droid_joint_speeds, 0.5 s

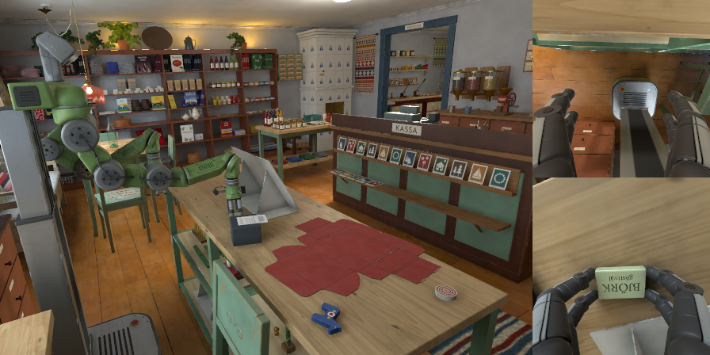R joints 0 23 42 34 42 -122 -32, 624 -197 15, 1 0 -100, 28 96 0, 68, tips 18 -42 147, 18 42 147, -18 42 147, -18 -42 147. L joints -11 -55 94 78 107 162 -152, 361 143 104, 0 0 -100, 0 -100 0, 126, tips 18 74 147, 18 -74 147, -18 -74 147, -18 74 147. Torso joints 704. Base. Camera 108 -1504 607, 44 85 -29, 88 -47 -5

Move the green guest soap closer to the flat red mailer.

[-0.03, -0.46, 0.88, -0.01, 0.51, -0.74, 0.28, 0.60, 0.000, 0.012, -0.002, 0.000, -0.034, -0.004, 0.000, -0.030, -0.004, 0.000, 0.030, -0.004, 0.00, -0.01, 0.00, 0.01, 0.00, 0.00, 0.00, 0.00, 0.000, 0.000, 0.000, 0.000, 0.000, 0.000, 0.000, 0.000, 0.000, 0.000, 0.000, 0.000, 0.000, 0.000, 0.000, 0.000]
